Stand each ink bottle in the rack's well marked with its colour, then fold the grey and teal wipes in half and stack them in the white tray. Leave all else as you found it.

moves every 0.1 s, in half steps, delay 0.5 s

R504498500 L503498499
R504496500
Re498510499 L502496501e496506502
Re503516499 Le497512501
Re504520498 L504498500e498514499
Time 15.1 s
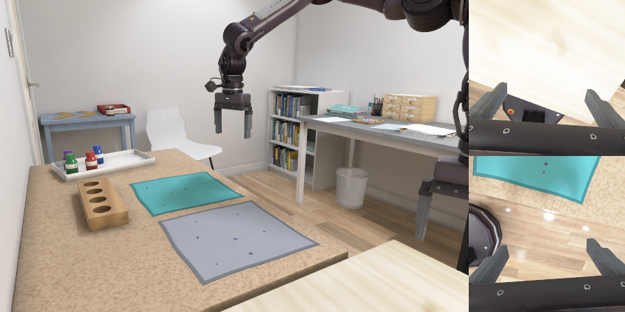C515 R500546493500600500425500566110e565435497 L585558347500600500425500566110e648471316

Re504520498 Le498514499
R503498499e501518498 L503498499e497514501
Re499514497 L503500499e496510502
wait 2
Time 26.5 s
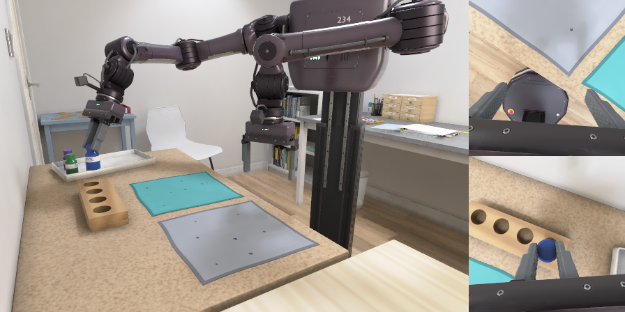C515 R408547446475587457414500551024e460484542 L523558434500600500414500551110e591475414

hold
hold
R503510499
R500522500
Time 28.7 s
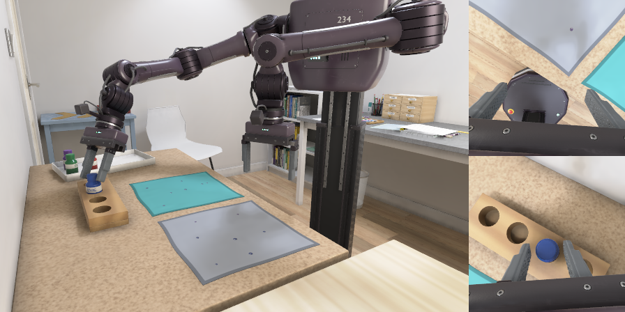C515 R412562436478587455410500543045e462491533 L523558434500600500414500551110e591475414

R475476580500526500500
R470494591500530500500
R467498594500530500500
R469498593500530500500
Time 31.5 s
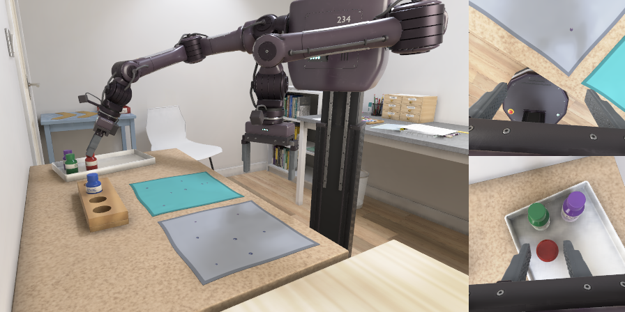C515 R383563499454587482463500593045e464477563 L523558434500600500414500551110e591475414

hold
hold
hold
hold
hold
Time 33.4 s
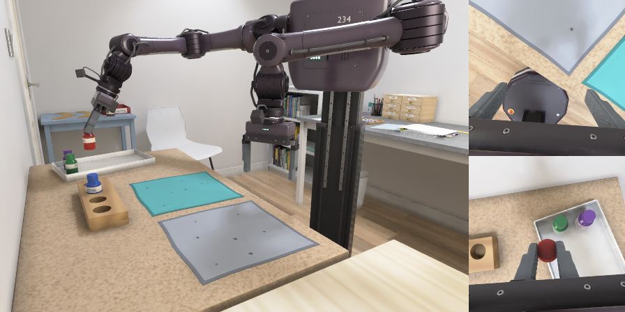C515 R388542488456587478455500589024e464473564 L523558434500600500414500551110e591475414

R548498408500478500500
R550498409500478500500
R551496407499478502500
R551496407499478502500
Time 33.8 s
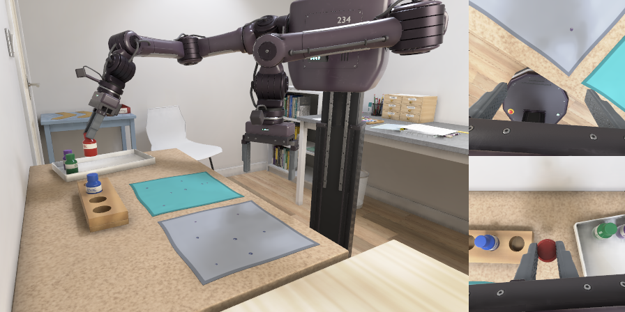C515 R400542464461587469438500578024e461480552 L523558434500600500414500551110e591475414

R551496407500478500500
R550496409500478500500
R551498407499476502500
R549500411499478502500
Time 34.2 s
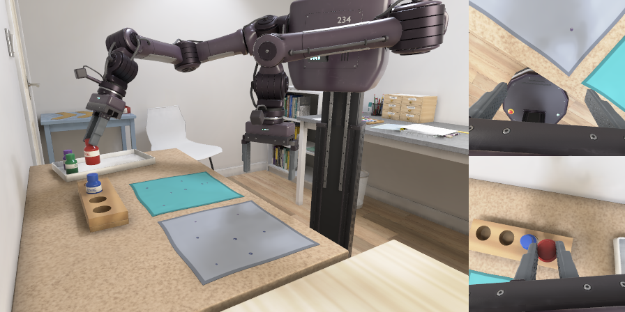C515 R410542442467587463425500567024e460485538 L523558434500600500414500551110e591475414

R540520426500482500500e518502432
R530540448500486500500e517502447
R517550475e514514471
R507546495
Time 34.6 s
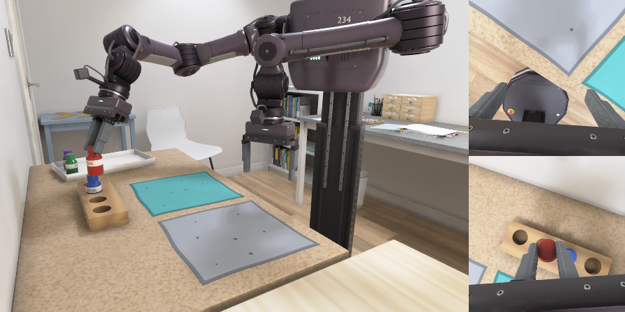C515 R421542421474587457415500552024e462488522 L523558434500600500414500551110e591475414

R502528504
R502506504
hold
hold
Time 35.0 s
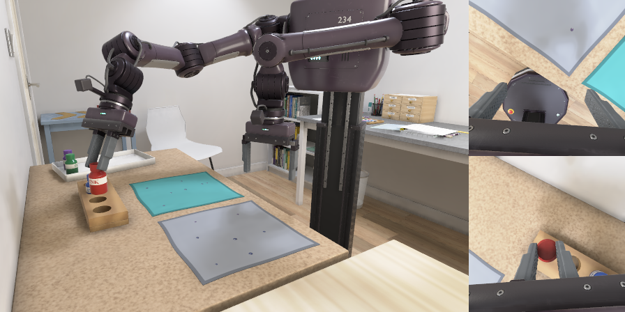C515 R427548409479587455410500543024e465488512 L523558433500600500414500551110e591475414

R503514502
R503530502
R503536502
R503528502
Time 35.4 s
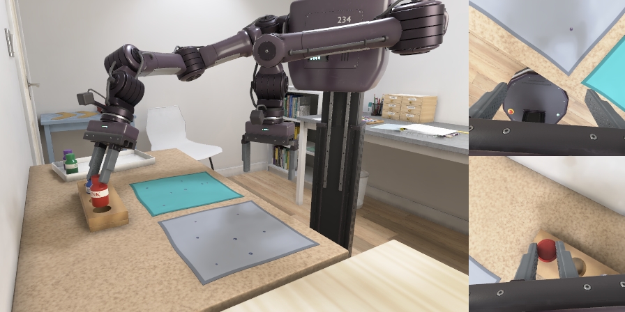C515 R427554409479587455410500543024e466491512 L523558434500600500414500551110e591475414

R504516500
hold
R503498502
hold
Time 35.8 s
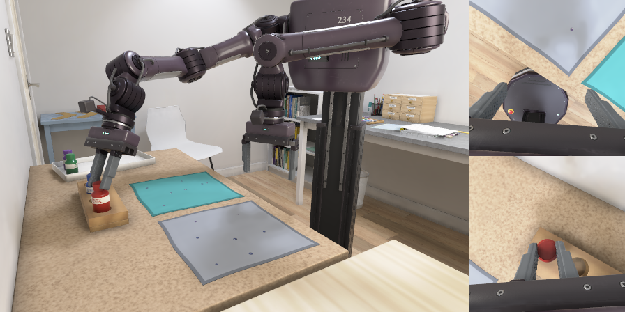C515 R427560409479587455410500543024e467493511 L523558434500600500414500551110e591475414

R503498502500500500521
hold
hold
hold
hold
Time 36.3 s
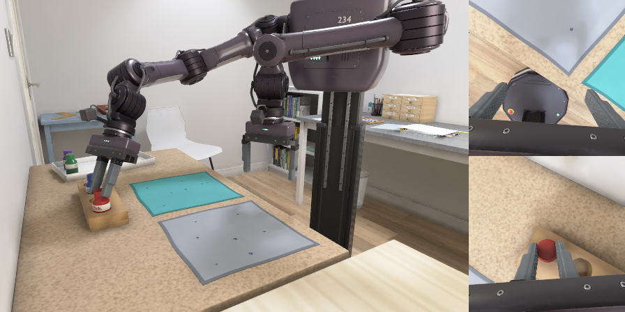C515 R427562409478587455410500543024e467494511 L523558434500600500414500551110e591475414

hold
R503492502
R503472502
R500452504
R487442527500506500500
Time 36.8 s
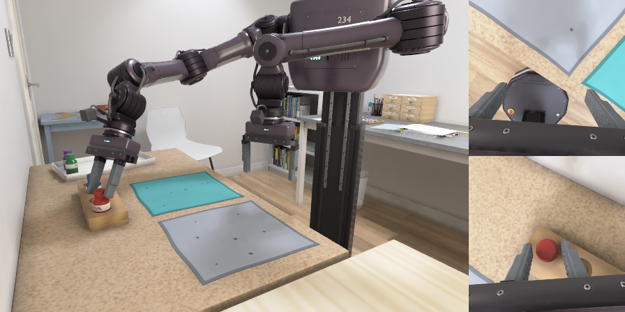C515 R427562409478587455410500543045e467494511 L523558434500600500414500551110e591475414

R472446553500514500500
R458466573500518500500
R450490587500520500500
R448498590500522500500
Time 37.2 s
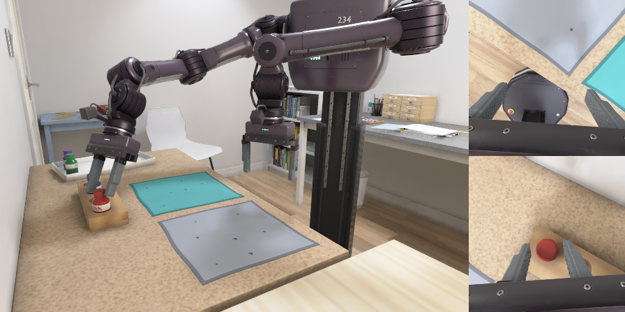C515 R427558409478587455410500543045e466492512 L523558434500600500414500551110e591475414

R449498588500524500500e490488554
R449498588500524500500e492484551
R448498590500522500500
R448498590500522500500
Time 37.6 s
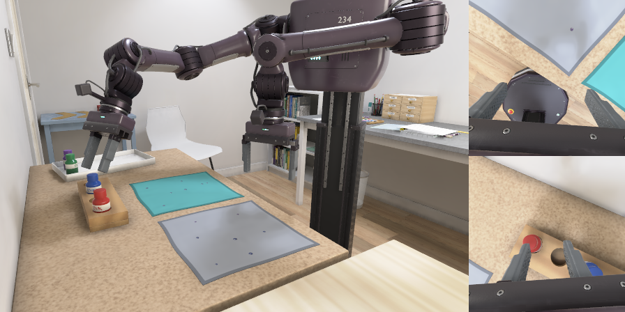C515 R419549422474587458415500553045e463490524 L523558434500600500414500551110e591475414

R448498590500522500500
R449498588500522500500
R448498590500524500500
R448498590500524500500
